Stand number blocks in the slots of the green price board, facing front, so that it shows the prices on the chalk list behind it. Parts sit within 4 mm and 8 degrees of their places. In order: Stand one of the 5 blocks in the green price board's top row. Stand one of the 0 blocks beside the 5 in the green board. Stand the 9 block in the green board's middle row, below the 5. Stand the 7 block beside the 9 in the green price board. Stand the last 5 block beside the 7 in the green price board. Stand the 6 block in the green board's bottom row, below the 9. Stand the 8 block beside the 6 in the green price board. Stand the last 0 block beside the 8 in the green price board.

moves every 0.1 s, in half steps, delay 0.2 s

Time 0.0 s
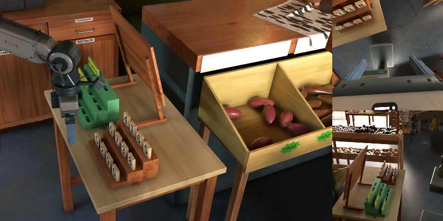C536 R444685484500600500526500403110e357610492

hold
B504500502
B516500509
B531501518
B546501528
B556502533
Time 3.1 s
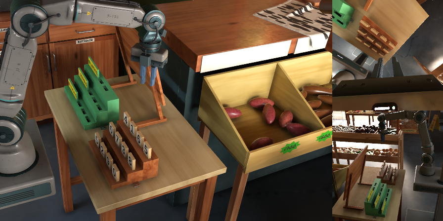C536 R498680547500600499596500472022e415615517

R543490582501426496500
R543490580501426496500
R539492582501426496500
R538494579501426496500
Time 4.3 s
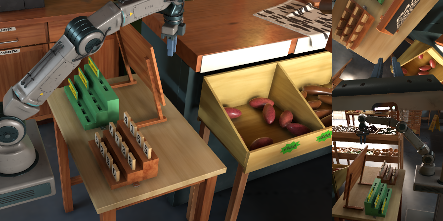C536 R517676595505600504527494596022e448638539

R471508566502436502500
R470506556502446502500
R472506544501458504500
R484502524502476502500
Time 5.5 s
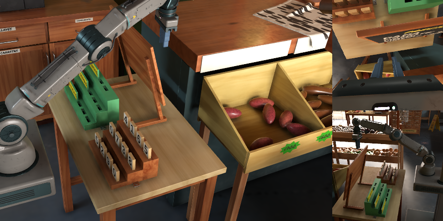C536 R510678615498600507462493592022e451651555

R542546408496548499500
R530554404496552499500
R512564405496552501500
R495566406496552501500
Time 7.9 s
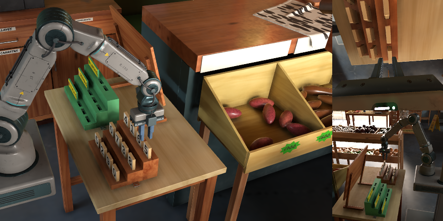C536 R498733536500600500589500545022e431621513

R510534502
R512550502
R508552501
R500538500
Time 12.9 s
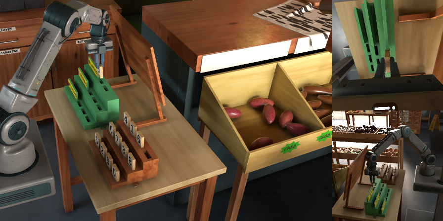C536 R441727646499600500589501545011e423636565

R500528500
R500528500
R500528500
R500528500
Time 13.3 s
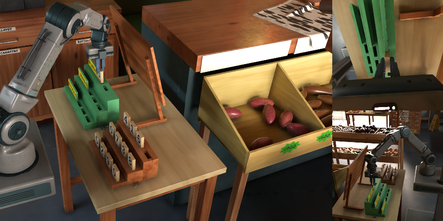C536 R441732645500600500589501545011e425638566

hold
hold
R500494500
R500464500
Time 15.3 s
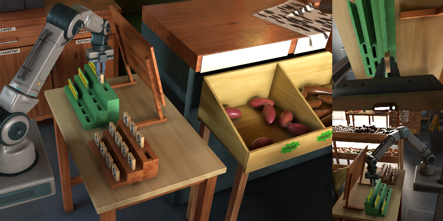C536 R442736645499600500589501545011e425639567

R500500500500500498511
hold
hold
hold
R500484498
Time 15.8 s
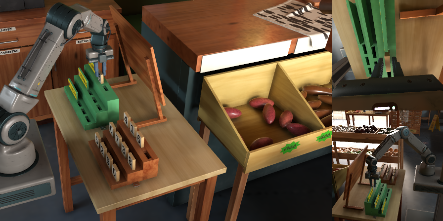C536 R441736645500600500589500545022e425639567

R500458498
R505446481
R514462450
R523486421
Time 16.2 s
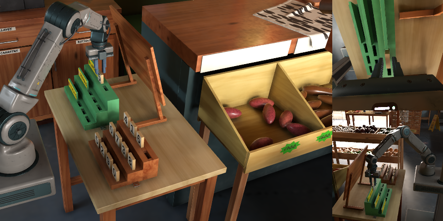C536 R441731644500600500589500545022e424637566

R528502405500500502500
R529512401
R529518399
R529522399
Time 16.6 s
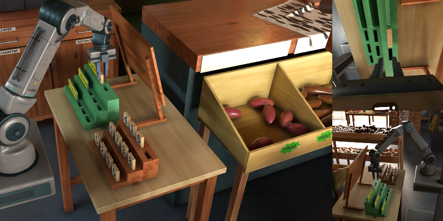C536 R446728629500600500589500545022e424630555

R529524399
R529524401
R529526401
R528526403
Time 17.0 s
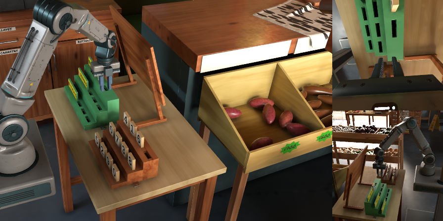C536 R453733608500600500589500545022e423624544

R528528403
R528530407
R525530411
R521528424
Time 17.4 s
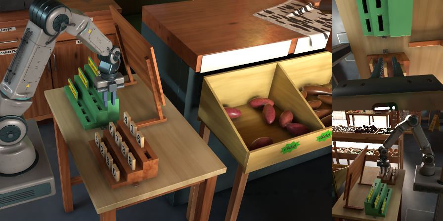C536 R459738589500600500589500545022e423621535

R516526440
R510522461
hold
hold
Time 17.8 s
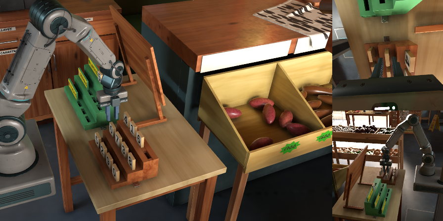C536 R463744575500600500589500545022e425620529

hold
hold
R500518498
R498536498
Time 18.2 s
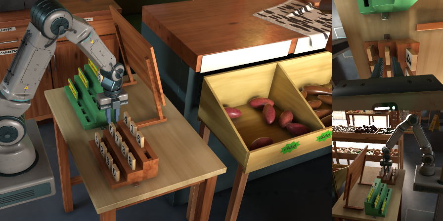C536 R463745574500600500589500545022e425620529

R498542498
R500534500
R500522500
R500512500
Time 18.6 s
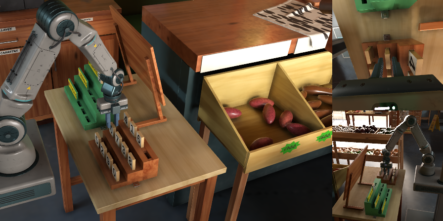C536 R463751573500600500589500545022e429622531

hold
hold
R500500500500500500478
hold
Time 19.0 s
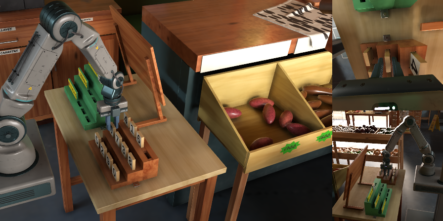C536 R463754573500600500589500545022e431624532

hold
hold
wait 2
R500472500
R499444504
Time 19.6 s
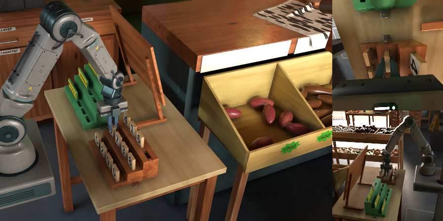C536 R463754573500600500589500545011e431624532

R494428523
R488432547
R484440570
R482448582
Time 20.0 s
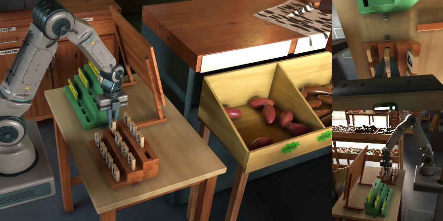C536 R463745575500600500589500545011e425620529

R479456588
R477462591
R476466593
R478468596
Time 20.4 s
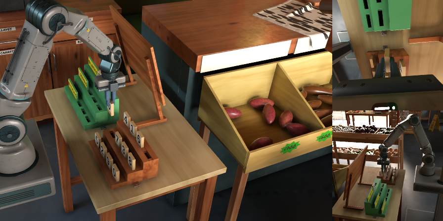C536 R459734590500600500589500545011e421619533

R478472596
R478476596
R479482592
R480488586
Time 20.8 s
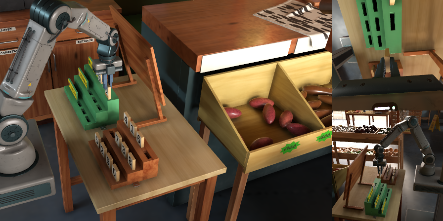C536 R454727609500600499589500545011e422622541

R484496570
R487502553
R493502529
hold
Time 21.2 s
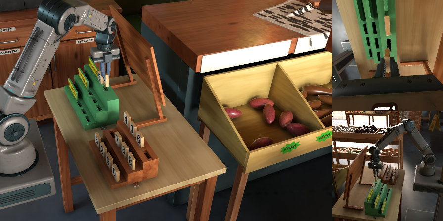C536 R449724627500600499589501545011e424628551

R500500500
hold
hold
R502518500
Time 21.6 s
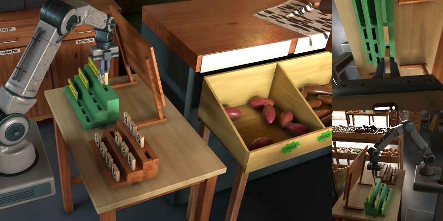C536 R448725630500600500589500545011e425629554

R502536498
R502544498
R500538500
R500532500
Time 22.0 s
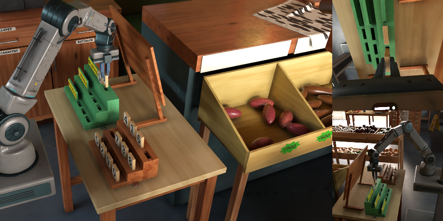C536 R449731630500600500589501545011e426631555

R500530500
R500520498
hold
R500500500
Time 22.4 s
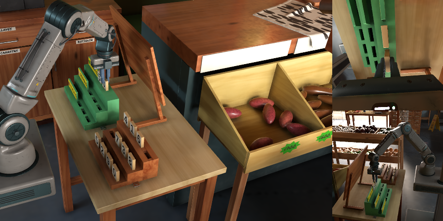C536 R449736630500600500589501545011e427633557

hold
hold
R500500500500500500511
hold
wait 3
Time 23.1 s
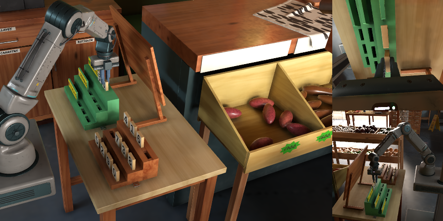C536 R449736630500600500589501545011e427633557

hold
R500486500
R500458500
R503440482
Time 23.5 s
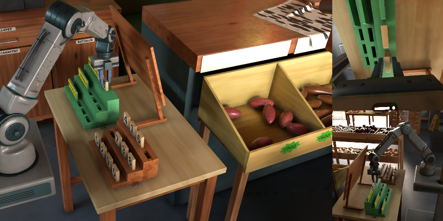C536 R449736630500600500589501545022e427633557

R506440450
R511458421
R514478403
R515498395
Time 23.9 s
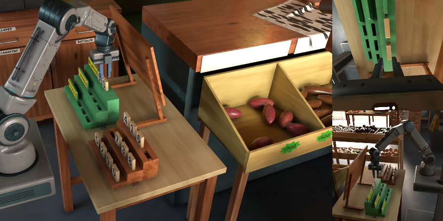C536 R450726624500600500589500545022e425628552

R516512393
R516520393
R515526395
R515530397
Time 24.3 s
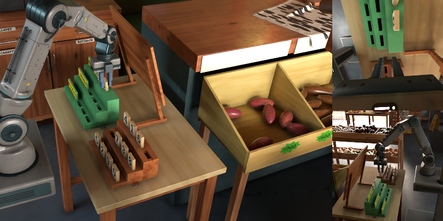C536 R453726603500600500589500545022e420620538

R515532397
R515534397
R515536397
R515540399
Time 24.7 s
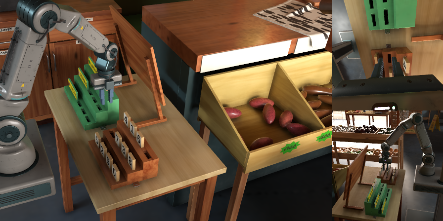C536 R457732583500600500589500545022e417617529

R514542401
R514544401
R514544401
R514544405
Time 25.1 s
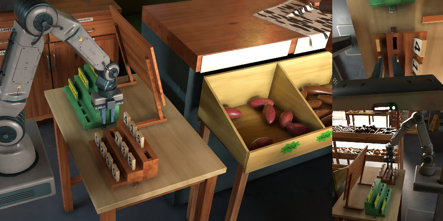C536 R460740562500600500589500545022e416616523

R512544413
R510542425
R510538441
R506526463
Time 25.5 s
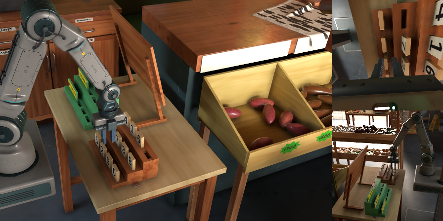C536 R463749543500600500589500545022e421617518

R503512484
hold
hold
hold
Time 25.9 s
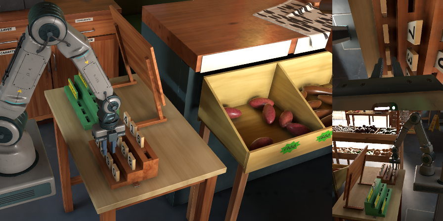C536 R464754537500600500589500545022e426619516

R502518500
R502536500
R502542500
R502532500
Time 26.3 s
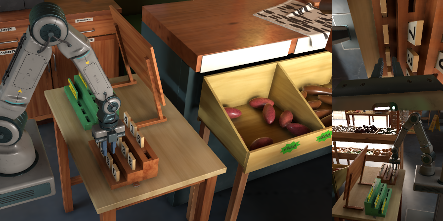C536 R464756537500600500589500545022e427619516

R500520500
R500510500
R500504500
hold
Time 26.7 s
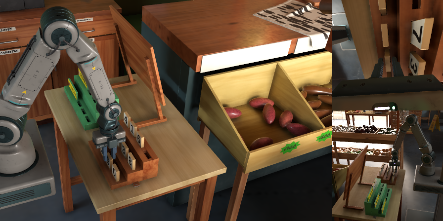C536 R464762537500600500589500545022e433623518

hold
R500500500500502500478
hold
hold
hold
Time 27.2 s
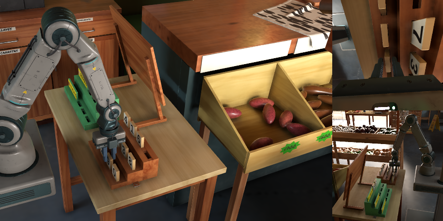C536 R464762537500600500589500545013e433623519

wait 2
R500472500
R500444502
R496418510
R492410523
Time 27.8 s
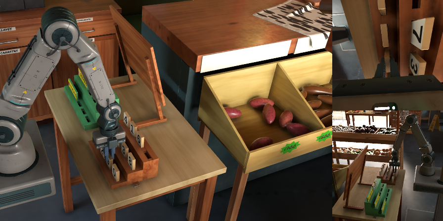C536 R464761537500600499590500545011e432622518

R486412548
R476424571
R471440588
R470454598
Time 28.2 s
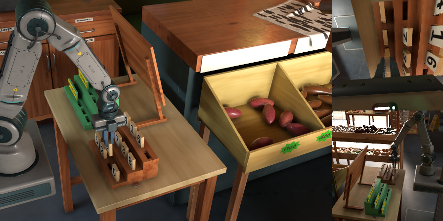C536 R463743542500600500590500545011e416615516

R469468602
R466478606
R466486608
R466490608
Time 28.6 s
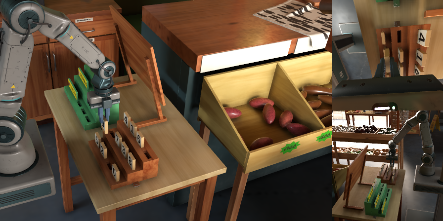C536 R456733561500600499589500545011e409613520

R466494608
R466498608
R466502610
R466506610
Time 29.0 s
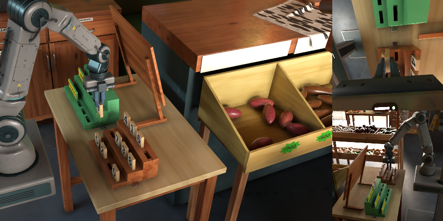C536 R449731582500600499590500545011e412615527

R466508608
R466510608
R466512608
R466514606
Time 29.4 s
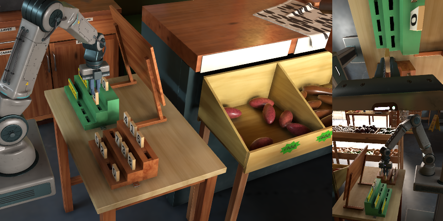C536 R441732604500600499590501545011e418620538

R469516600502498498500
R470516592
R475516577
R482514558
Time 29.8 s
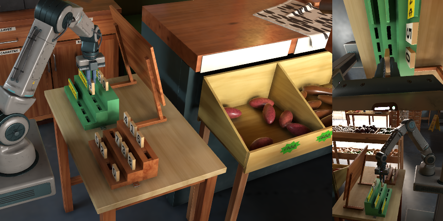C536 R434734626500600499589500545011e422627553

R491508531
R496502512
hold
hold
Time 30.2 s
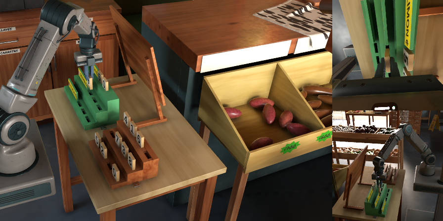C536 R430737638500600500589500545011e422634563

hold
R500516498
R500534498
R500542500
R500538500
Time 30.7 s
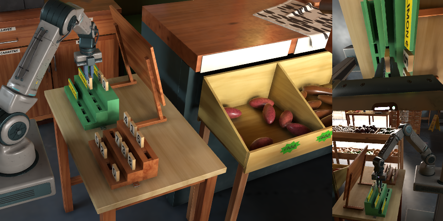C536 R430739638500600500589500545011e423635564

R500532500
R500530498
R500520500
hold
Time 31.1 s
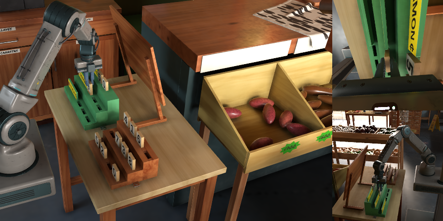C536 R430746638500600500589500545011e424637566

hold
hold
R500500500500500500511
hold
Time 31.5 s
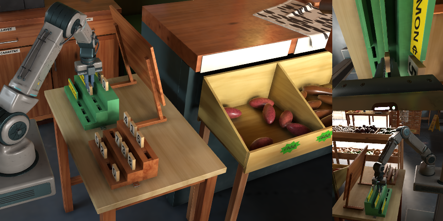C536 R430749638500600500589500545011e424638567

hold
hold
R500484500
R500458500
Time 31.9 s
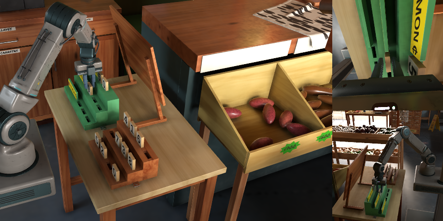C536 R430749638500600500589500545022e424638567

R506430491
R512414476
R525420449
R537438423
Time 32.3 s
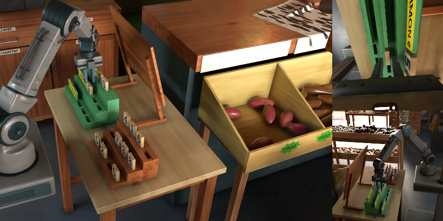C536 R430739637500600500589500545022e423635564

R547464402
R552484395
R552498393
R552506395
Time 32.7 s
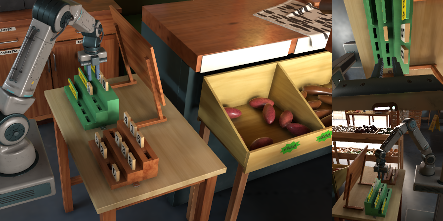C536 R438728622500600500589499545022e421625550

R550514395
R550520395
R552524395
R552526395
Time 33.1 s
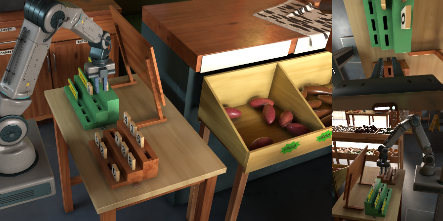C536 R449730600500600501589499545022e419620537

R552530397
R549534399
R547536402498500502500
R544536406
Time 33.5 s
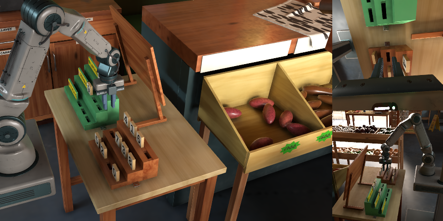C536 R460735580500600500589499545022e420618528

R539534421
R531532438
R519524461
R509512483
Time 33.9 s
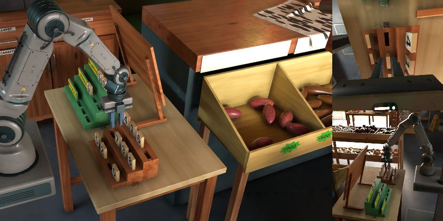C536 R469743562500600500589500545022e425619522

hold
R500500500
hold
R500502500
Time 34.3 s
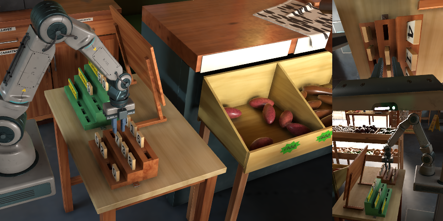C536 R471745559500600499589500545022e427620521

R500518500
R498534502
R498540502
R500532502
R500520500
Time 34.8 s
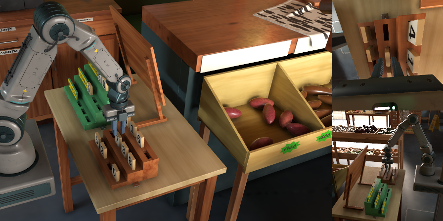C536 R471748559500600499589500545022e429621522

R500512498
hold
R500500500
R500498500500500500478
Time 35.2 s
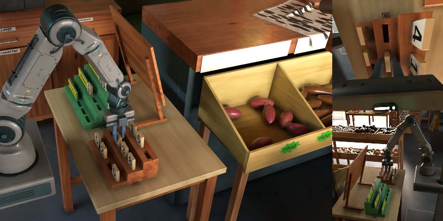C536 R471753559500600499589500545022e433623524

hold
R500500500
hold
hold
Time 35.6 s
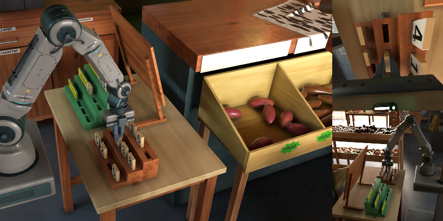C536 R471753559500600499589500545011e433623524

hold
R500474500
R497450506
R482448537
R464468573
